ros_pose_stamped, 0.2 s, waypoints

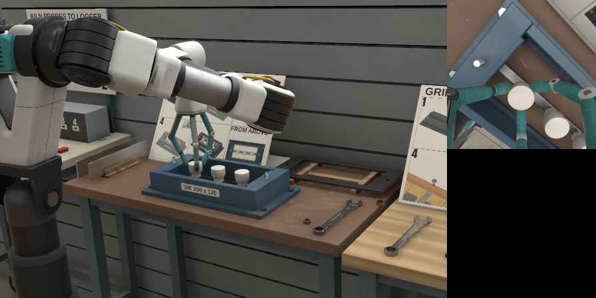R 489 -112 920, 0 0 -100, 11 -99 0, 33, tips 0 -23 199, 20 10 199, -20 12 199. Base. Camera -872 -963 1467, 83 47 -30, 47 -88 -6
pose: {position: {x: 0.4894, y: -0.1117, z: 0.9204}, orientation: {x: 0.999, y: 0.054, z: -0.002, w: 0.001}}
gripper: {position: 0.0328}
thumb: {thumb_x: 0.0000, thumb_y: -0.0229, thumb_z: 0.1986}
index: {index_x: 0.0198, index_y: 0.0096, index_z: 0.1989}
middle: {middle_x: -0.0202, middle_y: 0.0119, middle_z: 0.1995}
base: {forward: 0.0000, left: 0.0000, turn_left: 0.000}

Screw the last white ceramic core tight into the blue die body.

pose: {position: {x: 0.4895, y: -0.1110, z: 0.9203}, orientation: {x: 0.998, y: 0.062, z: -0.002, w: 0.002}}
gripper: {position: 0.0182}
thumb: {thumb_x: 0.0000, thumb_y: -0.0199, thumb_z: 0.1976}
index: {index_x: 0.0148, index_y: 0.0076, index_z: 0.1979}
middle: {middle_x: -0.0142, middle_y: 0.0079, middle_z: 0.1974}
base: {forward: 0.0000, left: 0.0001, turn_left: 0.000}
